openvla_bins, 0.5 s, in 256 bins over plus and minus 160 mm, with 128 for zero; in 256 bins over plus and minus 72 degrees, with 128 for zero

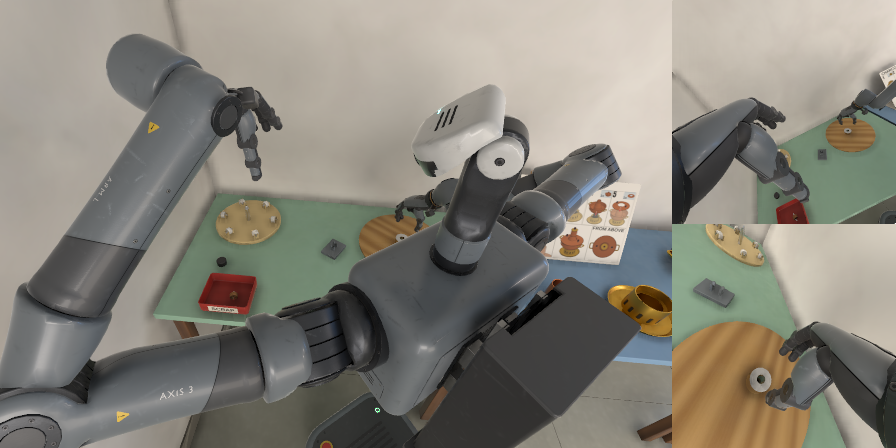R 259 -5 1206, -5 73 68, -68 -52 51, 60, tips 17 9 124, 27 85 125, 6 85 124, -13 40 67. L -122 -130 568, 23 58 79, -9 82 -57, 96, tips 17 13 122, 29 -106 123, 6 -107 125, -18 -107 121. Base. Camera 1678, 5 -73 -68

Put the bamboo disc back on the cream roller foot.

126 139 139 128 127 127 159 128 128 128 128 128 128 128 128 128 128 128 128 128 128 128 128 128 128 255 128 128 128 128 128 128 128 128 128 128 128 128 128 128 128
